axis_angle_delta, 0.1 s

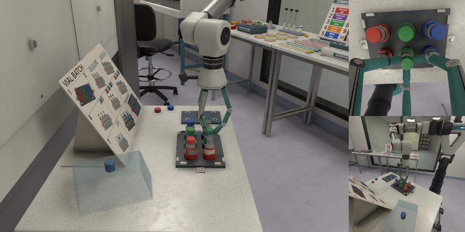R 357 -366 71, 0 0 -100, -79 -61 0, 20, tips 0 -16 199, 15 8 199, -14 7 199. Base. Camera 709 395 536, -27 -85 -45, -95 31 -1

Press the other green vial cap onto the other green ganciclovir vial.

position: 0.0 0.0 0.1; rotation: -0.29 0.89 -0.35 0.1; gripper: 0.5; thumb: 0.0 1.1 -0.3; index: -1.5 -0.9 -0.6; middle: 1.5 -0.8 -0.5
base: 0.0 0.0 0.0
